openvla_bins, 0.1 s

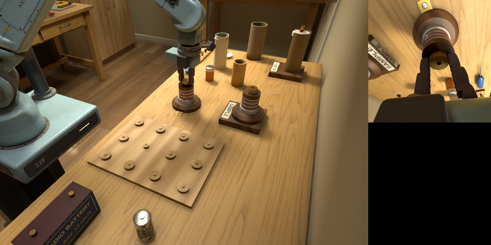R 18 -136 757, 3 77 64, -82 -35 46, 27. Camera 473, -2 -78 -63

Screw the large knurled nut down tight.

128 128 128 128 128 128 131
